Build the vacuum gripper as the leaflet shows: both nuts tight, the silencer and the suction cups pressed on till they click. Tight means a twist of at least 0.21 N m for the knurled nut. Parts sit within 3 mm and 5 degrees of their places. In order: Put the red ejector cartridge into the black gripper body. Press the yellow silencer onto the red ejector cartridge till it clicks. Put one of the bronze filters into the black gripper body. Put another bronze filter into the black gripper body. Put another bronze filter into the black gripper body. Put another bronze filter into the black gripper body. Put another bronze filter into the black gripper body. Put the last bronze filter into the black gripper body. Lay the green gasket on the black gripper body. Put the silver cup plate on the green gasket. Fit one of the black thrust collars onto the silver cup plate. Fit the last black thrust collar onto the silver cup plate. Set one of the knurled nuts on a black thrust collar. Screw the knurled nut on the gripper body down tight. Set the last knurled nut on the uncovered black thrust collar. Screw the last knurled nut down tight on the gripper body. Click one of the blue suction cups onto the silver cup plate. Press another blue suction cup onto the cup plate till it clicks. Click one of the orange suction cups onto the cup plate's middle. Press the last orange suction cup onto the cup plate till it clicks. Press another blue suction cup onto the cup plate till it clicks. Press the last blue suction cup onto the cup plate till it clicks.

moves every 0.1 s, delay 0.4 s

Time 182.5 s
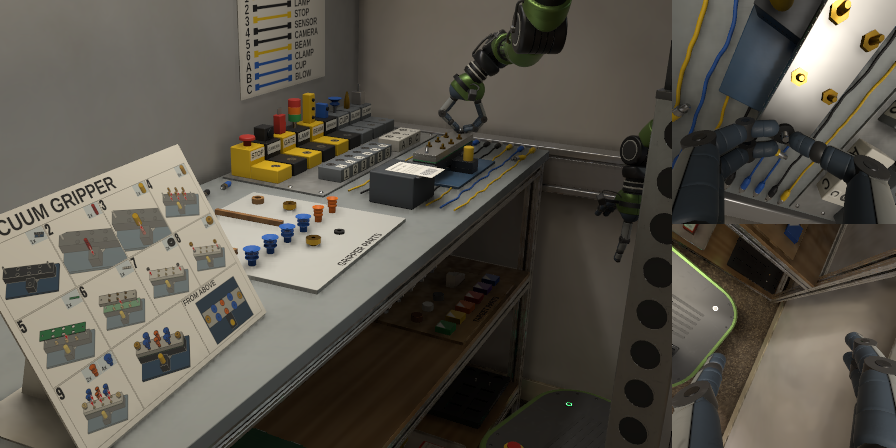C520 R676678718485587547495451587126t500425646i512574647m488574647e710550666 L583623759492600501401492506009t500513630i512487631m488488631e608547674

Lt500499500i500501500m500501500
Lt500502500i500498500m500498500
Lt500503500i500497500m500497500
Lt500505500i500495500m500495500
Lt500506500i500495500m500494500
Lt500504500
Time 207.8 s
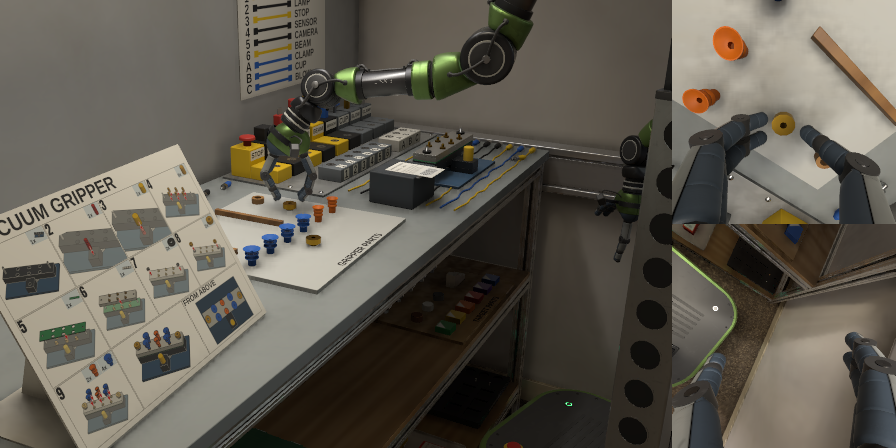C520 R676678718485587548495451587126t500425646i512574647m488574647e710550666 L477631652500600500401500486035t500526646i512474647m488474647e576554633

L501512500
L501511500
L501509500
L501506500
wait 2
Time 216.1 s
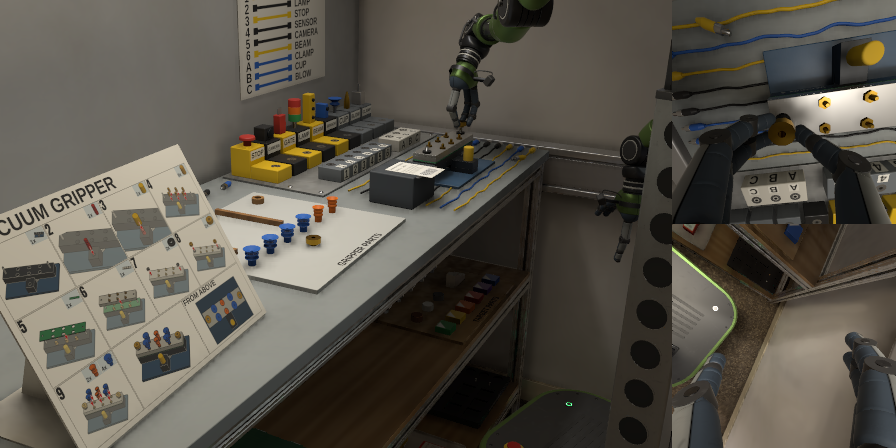C520 R676678718485587547495451587126t500425646i512574647m488574647e710550666 L583616758500600500432500426019t500518645i512483647m488481647e603535689

hold
hold
hold
hold
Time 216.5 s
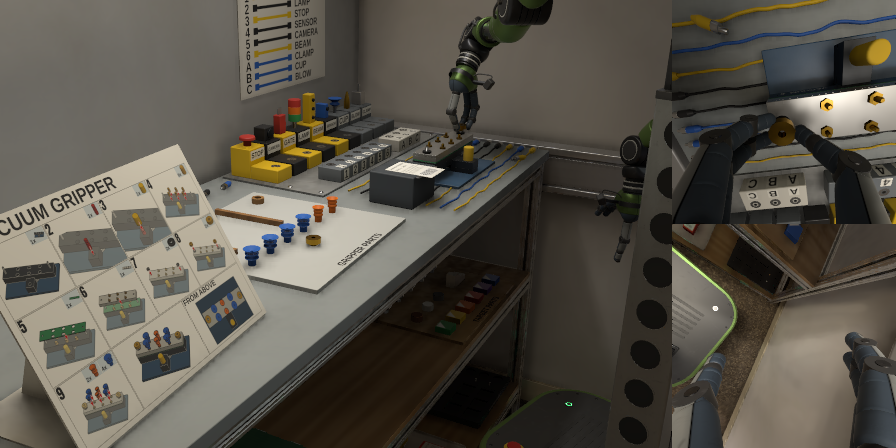C520 R676678718485587547495451587126t500425646i512574647m488574647e710550666 L583618758500600500432500426019t500518646i512483647m488481647e603534690

L500499500
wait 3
L501499500500523500500
L501499500500546500500
L501499499500564500500
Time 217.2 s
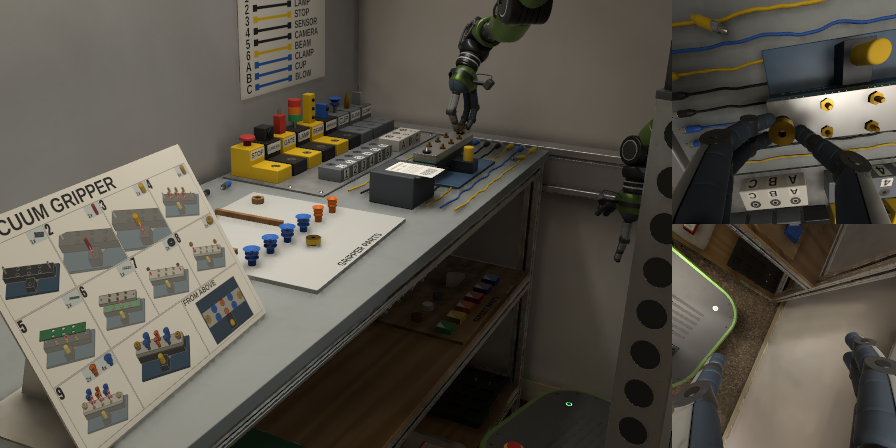C520 R676678718485587547495451587126t500425646i512574647m488574647e710550666 L583618758500600500432500426019t500519646i512483647m488481647e603533690

L501499499501570500500
L500499499501572501500
L501499498501573501500
L501499498501573501500
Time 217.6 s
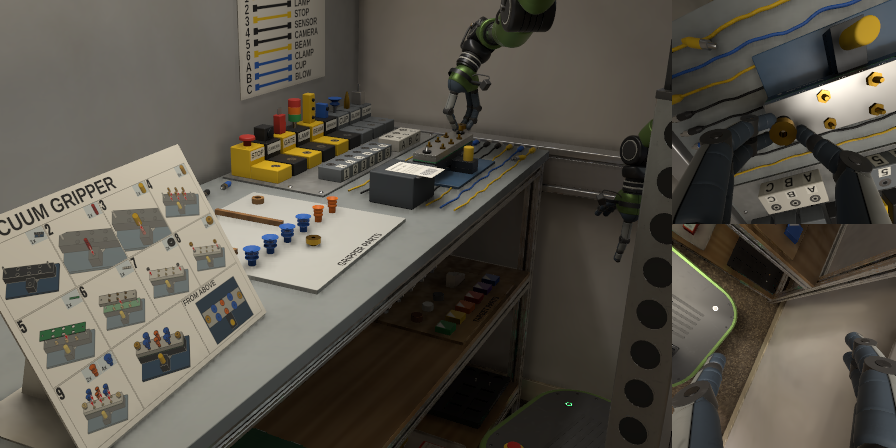C520 R676678718485587547495451587126t500425646i512574647m488574647e710550666 L583618759501600500414500449019t500519646i512483647m488482647e604537687

L501499498501572501500
L501499498501570501500
L501499498501567501500t500490497i500506498m500506498
L501499498502550500500t500496499i500503499m500503499
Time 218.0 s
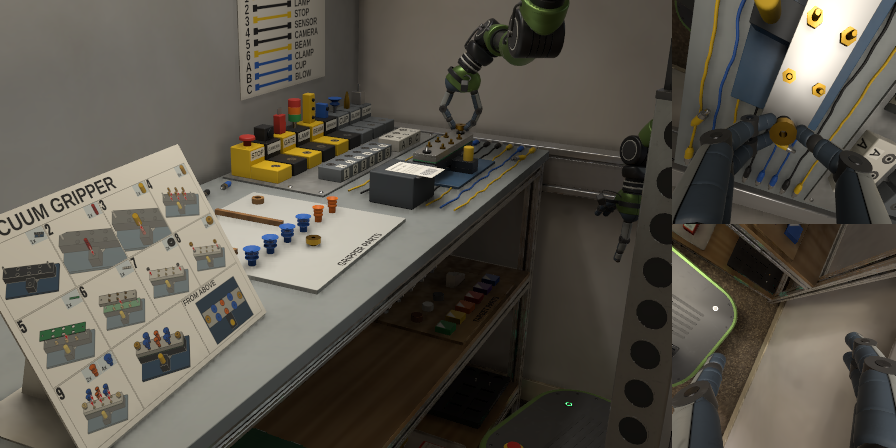C520 R676678718485587547495451587126t500425646i512574647m488574647e710550666 L583618759501600499402501518019t500519646i512483647m488482647e606549671

L500499498502529500500t500501500i500499500m500499500
Lt500502500i500498500m500498500
L500499499t500502500i500496500m500496500
Lt500503500i500495500m500496500
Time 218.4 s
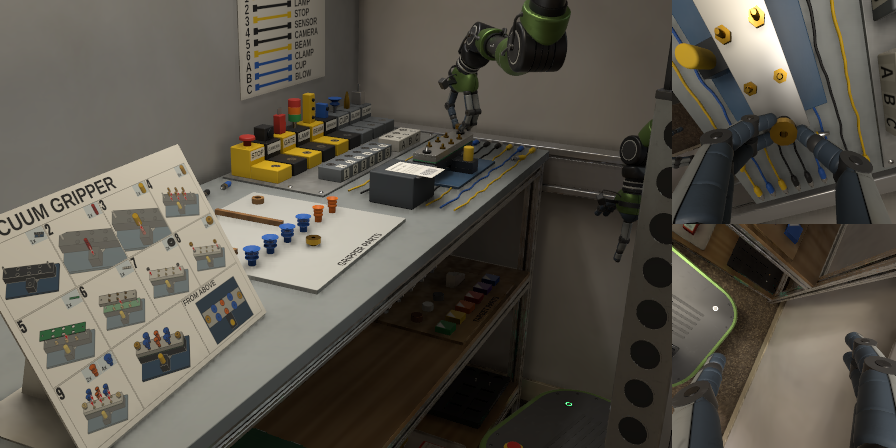C520 R676678718485587547495451587126t500425646i512574647m488574647e710550666 L583618759500600498445501584019t500520646i512484647m488483647e605554660

Lt500503499i500494500m500495500
Li500496500m500497500
hold
Lt500499500
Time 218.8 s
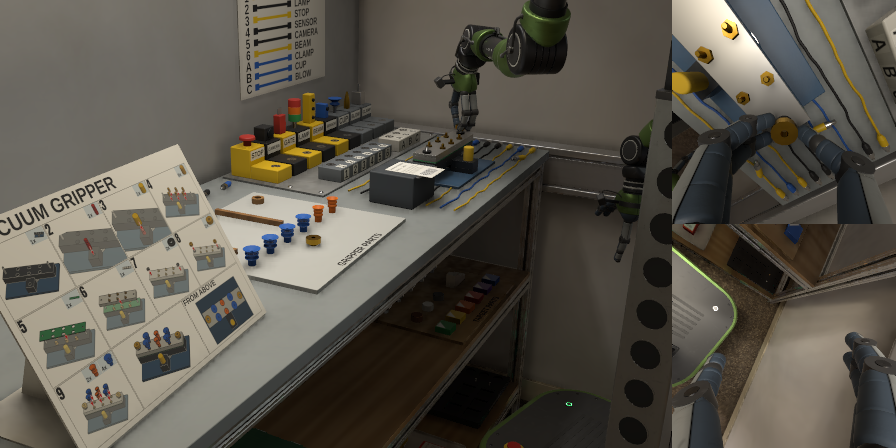C520 R677678718485587547495451587126t500425646i512574647m488574647e710550666 L583618759500600500468500595024t500523646i512482647m488481647e604555657

Lt500499500
hold
L501499499500499500500
L501499498500484500500
L501499498500464500500
L501500499500446500500
L501499500500435500500
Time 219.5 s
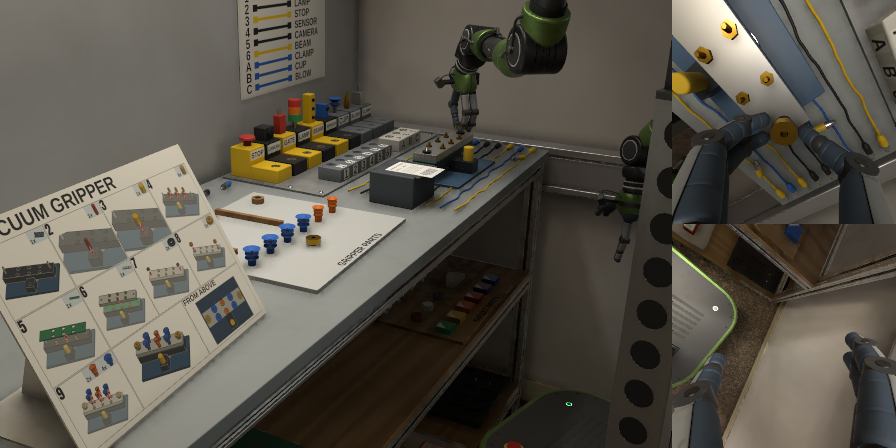C520 R676678718485587547495451587126t500425646i512574647m488574647e710550666 L583618759500600500468500595031t500525645i512477647m488476647e604555657

L500499500500430501500
L500498501500428501500
L500499501500428501500
L499499500500427501500
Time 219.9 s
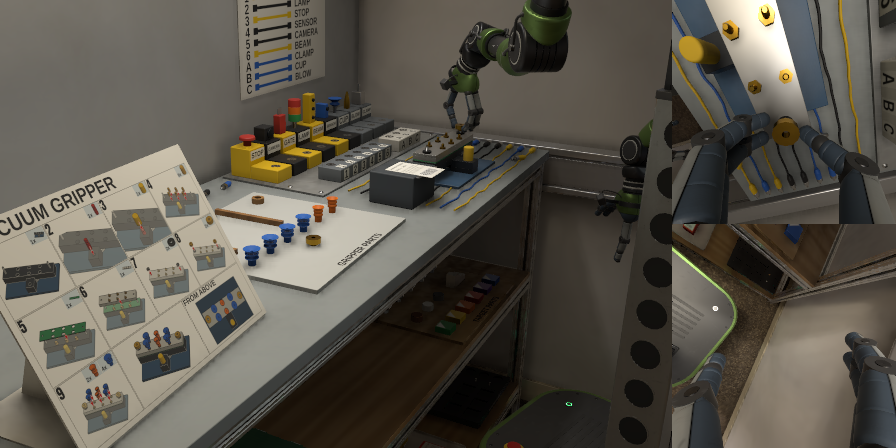C520 R676678718485587547495451587126t500425646i512574647m488574647e710550666 L583618758501600499433501574031t500525645i512476647m488476647e605554659

L501497500499440500500
L504493502500462498500
L505491505501483496500
L503493511502495494500
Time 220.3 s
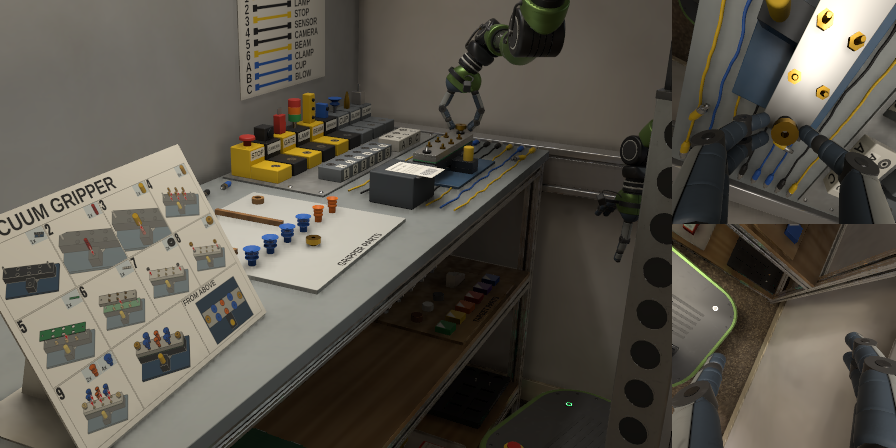C520 R677678718485587547495451587126t500425646i512574647m488574647e710550666 L583618759501600500401501511031t500525645i512476647m488476647e606548671

L502495515502499494500t500499500
L505498517
L511499515t500496499
L516500511t500495499
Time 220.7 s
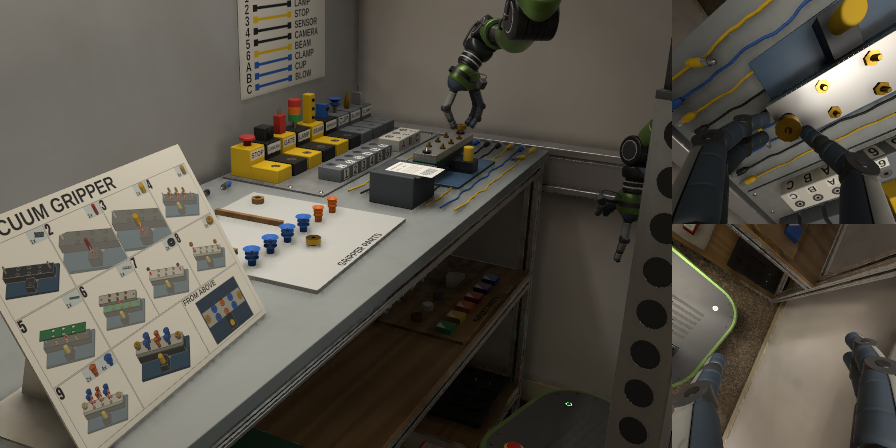C520 R676678718485587547495451587126t500425646i512574647m488574647e710550666 L584616760503600502409503458033t500527646i512476647m488476647e605541682

L519500504t500495499
L520499496
L518500488t500496499
L514500482
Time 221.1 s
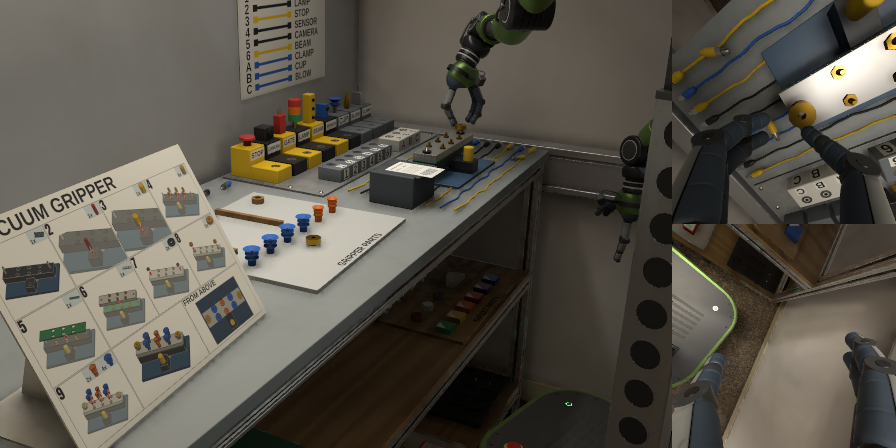C520 R676678718485587547495451587126t500425646i512574647m488574647e710550666 L585616765507600503410508458034t500527646i512476647m488476647e604536687

L508500479
L503500478t500502501
L497500481t500503501
L491500483t500504501
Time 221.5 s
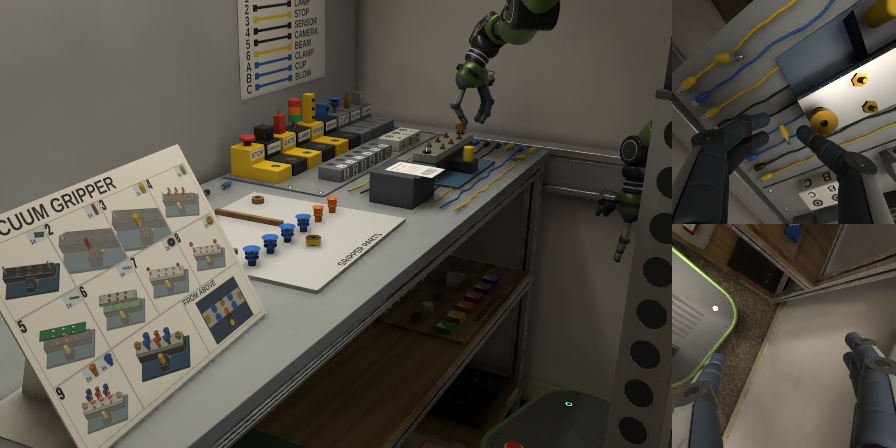C520 R677678718485587547495451587126t500425646i512574647m488574647e710550666 L592616765507600503409508458028t500522645i512476647m488476647e607536688

L485500488t500506502
L481500494t500507502
L479500501t500508502
L480500509t500510502
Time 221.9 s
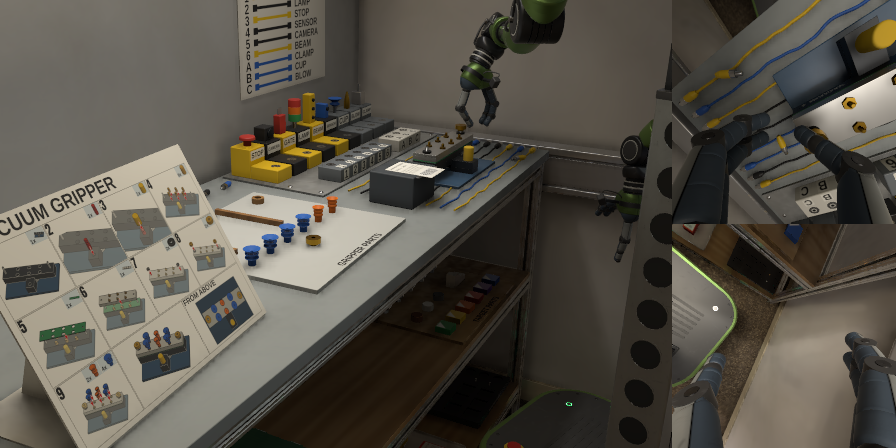C520 R677678718485587547495451587126t500425646i512574647m488574647e710550666 L593616760507600504409508458026t500520644i512476647m488476647e608542680

L483500516t500510502
L489501520
L496501521
L504500520t500499500
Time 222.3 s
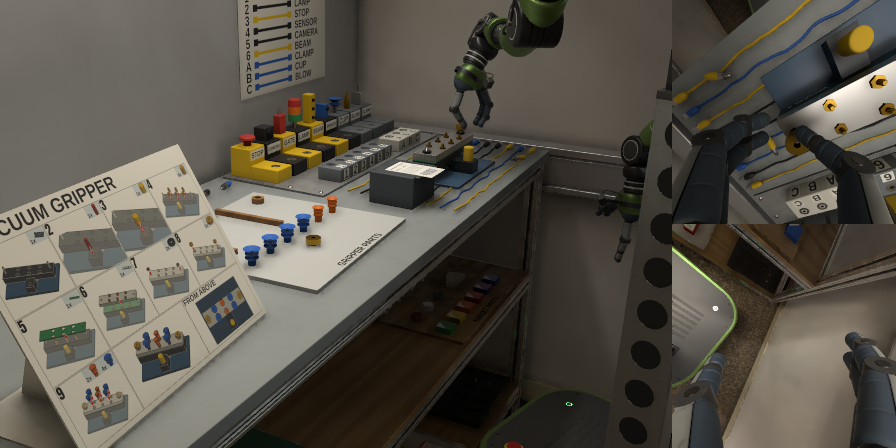C520 R677678718485587548495451587126t500425646i512574647m488574647e710550666 L588615756507600503410508458028t500522645i512476647m488476647e606544677

L510499515t500496499
L515498509t500494499
L514499504
Lt500494499
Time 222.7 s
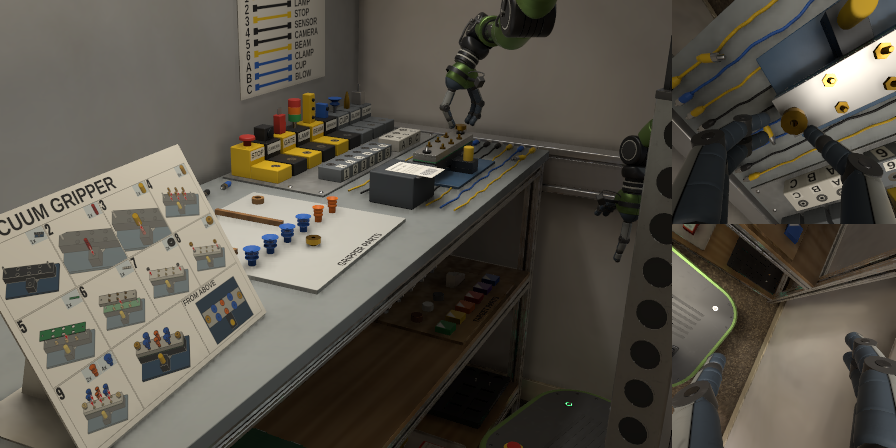C520 R676678718485587547495451587126t500425646i512574647m488574647e710550666 L584616763507600503410508458037t500531647i512476647m488476647e604539684

Lt500494499
hold
Lt500497499
hold
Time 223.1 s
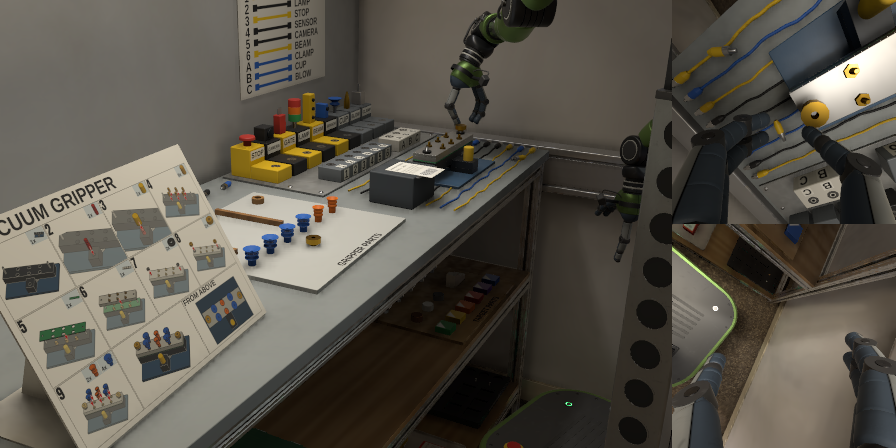C520 R676678718485587547495451587126t500425646i512574647m488574647e710550666 L588616767507600503409508459034t500528646i512476647m488476647e605535689

L501499497
L506499495t500501500
L511499491
L513500486t500502501
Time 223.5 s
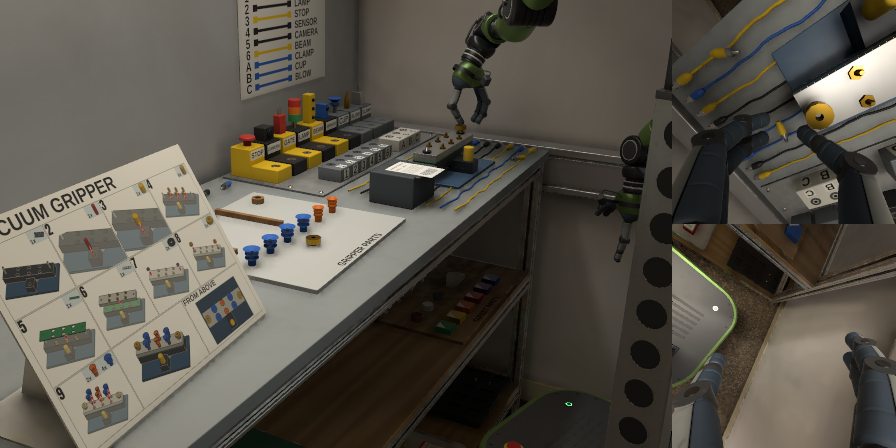C520 R677678718485587547495451587126t500425646i512574647m488574647e710550666 L589616767507600503409508459029t500523645i512476647m488476647e606534690

L511500481
L505499478t500503501
L500500477t500504501
L493500480t500505501
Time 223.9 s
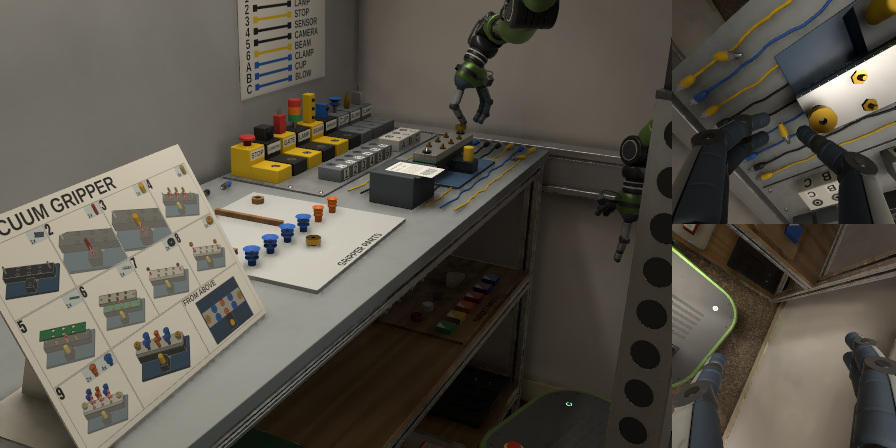C520 R676678718485587547495451587126t500425646i512574647m488574647e710550666 L591616766507600504409508459028t500522645i512476647m488476647e607536688

L487501484t500506501
L482500491t500507501
L480500497
L479500505t500509502
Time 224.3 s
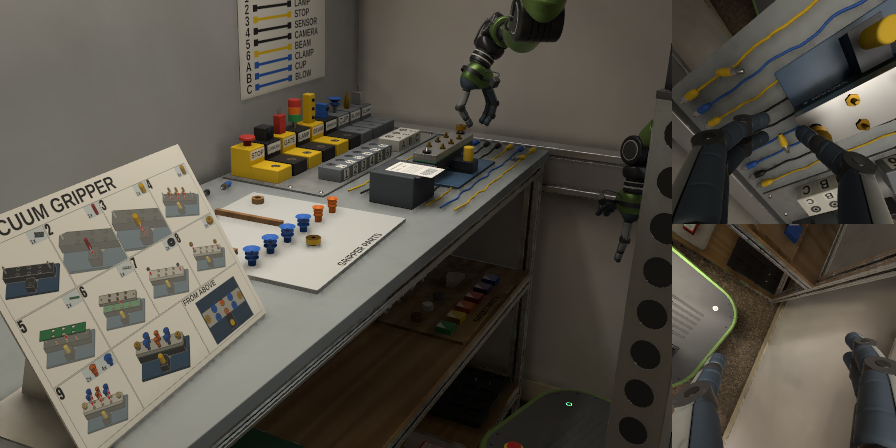C520 R677678718485587547495451587126t500425646i512574647m488574647e710550666 L594616761507600504409508459028t500521645i512476647m488476647e608542681

L481500512
L486501518t500507502
L493501520t500503501
L501500520t500499500
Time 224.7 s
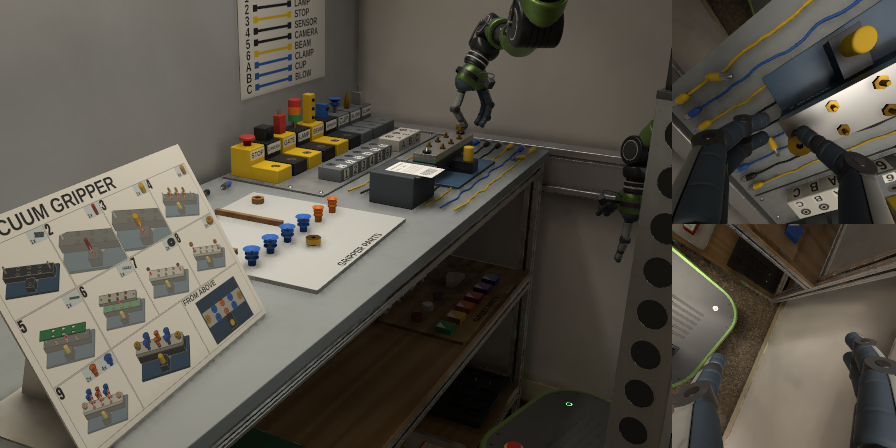C520 R677678718485587548495451587126t500425646i512574647m488574647e710550666 L589616756507600503410508458029t500523645i512476647m488476647e606544677

L507499516t500496499
L512498512t500494499
L516498506t500494499
L518499499t500494499
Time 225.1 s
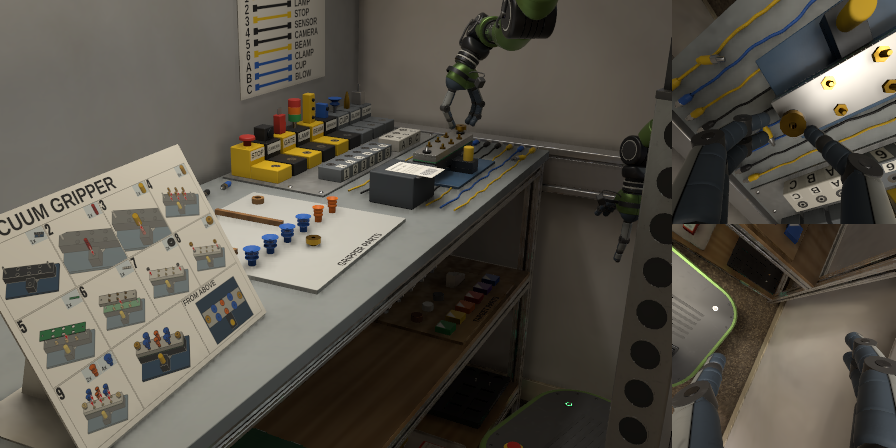C520 R676678718485587547495451587126t500425646i512574647m488574647e710550666 L584616761507600503409508458037t500531647i512476647m488476647e604540683

L518500493t500493499
L516501486t500494499
L512501480t500497499
L506500477
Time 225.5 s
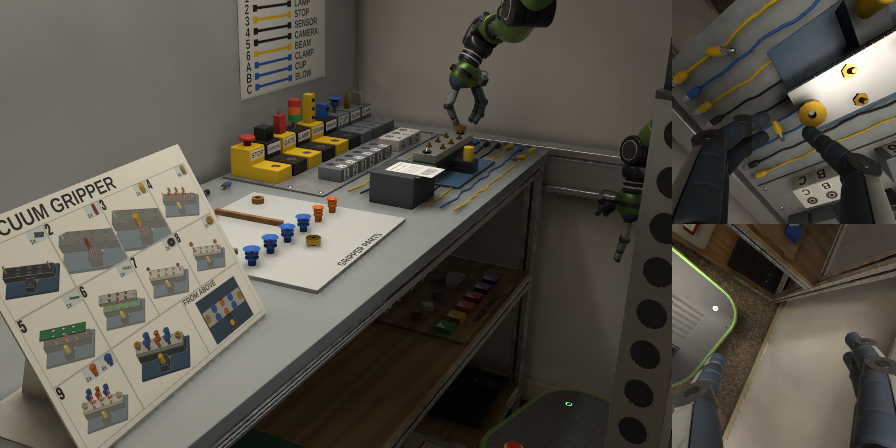C520 R676678718485587547495451587126t500425646i512574647m488574647e710550666 L588616767507600503409508458034t500528646i512476647m488476647e605535689

L500499478t500502500
L493500481
L488500485t500504501
L483500491t500506501
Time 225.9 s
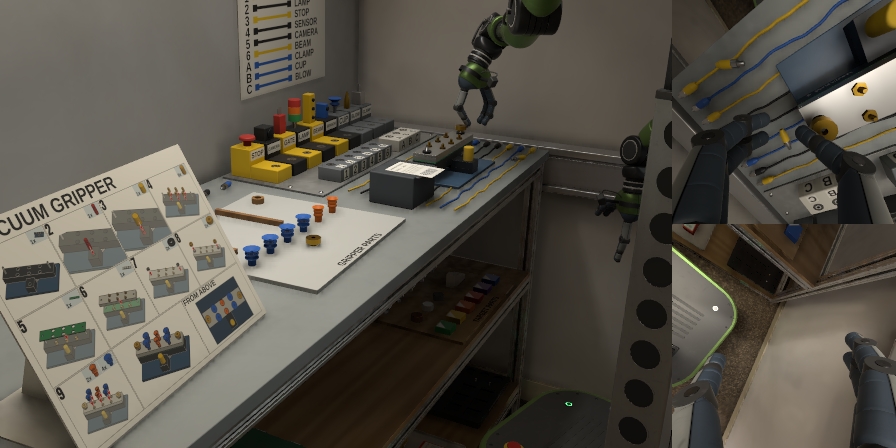C520 R677678718485587547495451587126t500425646i512574647m488574647e710550666 L593616764507600503409508459027t500521645i512476647m488476647e608538685

L480500498t500508502
L480500505t500509502
L481500513t500510503
L486501519t500508502
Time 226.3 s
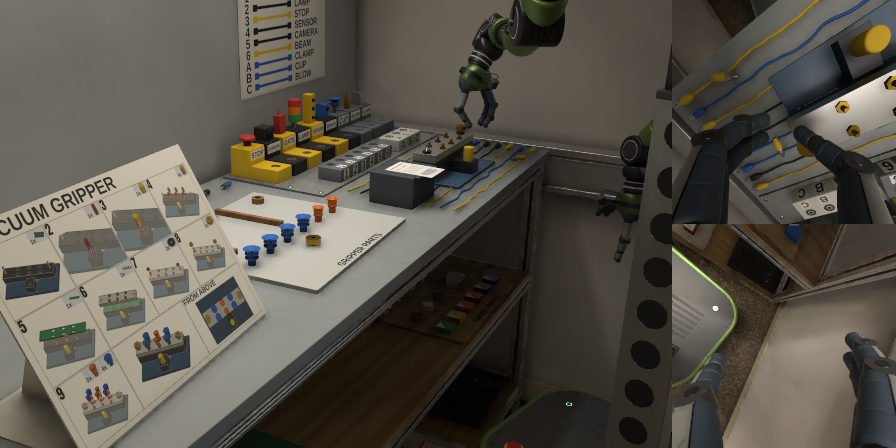C520 R677678718485587547495451587126t500425646i512574647m488574647e710550666 L592616757507600503409508459025t500519644i512476647m488476647e607544678

L492501521t500505502
L500501521
L507499518t500498500
L513499512t500496499
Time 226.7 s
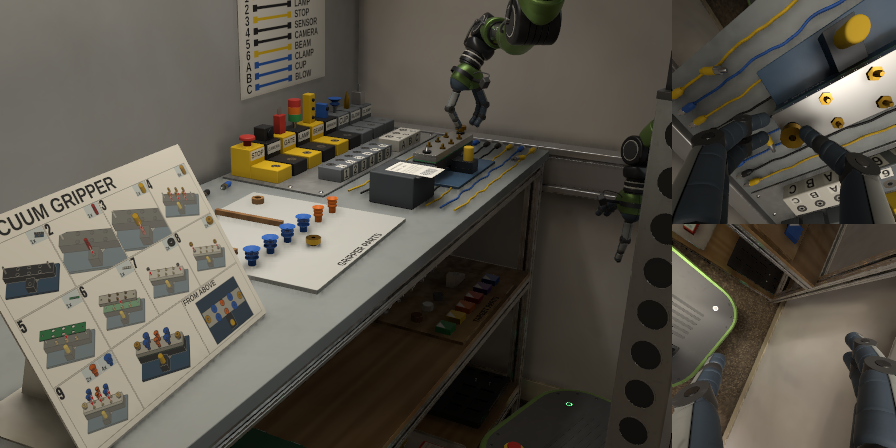C520 R677678718485587548495451587126t500425646i512574647m488574647e710550666 L586616758507600503410508458033t500527646i512476647m488476647e605543679

L516498506t500494499
L517499499t500494499
L518499493t500494498
L516500486t500494498
